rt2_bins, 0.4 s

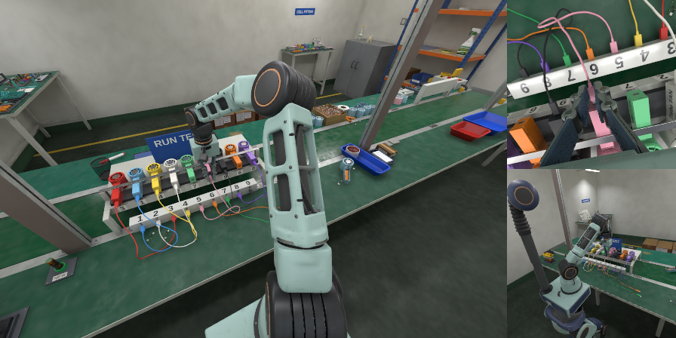R 592 21 158, 3 1 -100, 1 100 2, 11. Base. Camera -4 100 717, 67 -32 -67, -43 -90 0

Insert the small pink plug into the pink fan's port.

0 136 128 128 127 127 126 255 128 128 128
